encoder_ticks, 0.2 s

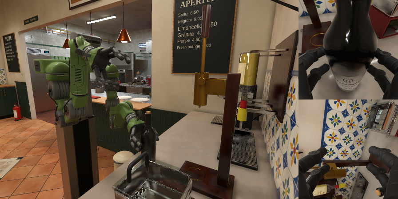R joints 12 18 89 59 145 122 -60, 619 -287 465, 92 -8 -38, -39 -24 -89, 75, tips 18 -46 147, 18 45 146, -18 45 146, -18 -45 146. L joints -35 9 35 85 144 82 -102, 640 -128 132, 82 -31 -49, -36 -93 0, 79, tips 18 50 146, 18 -44 146, -18 -44 146, -18 44 146. Torso joints 688. Camera 993 -686 474, -52 83 -20, 85 53 0
2189,2251,3058,2722,3696,3435,1366,75,18,-46,147,18,45,146,-18,45,146,-18,-45,146,1652,2149,2450,3011,3683,2978,891,79,18,50,146,18,-44,146,-18,-44,146,-18,44,146,688

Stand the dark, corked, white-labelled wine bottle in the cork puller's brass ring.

2149,2254,3043,2748,3699,3362,1331,75,18,-46,147,18,45,146,-18,45,146,-18,-45,146,1654,2156,2444,3003,3689,2965,895,70,18,45,146,18,-39,146,-18,-39,146,-18,39,146,688
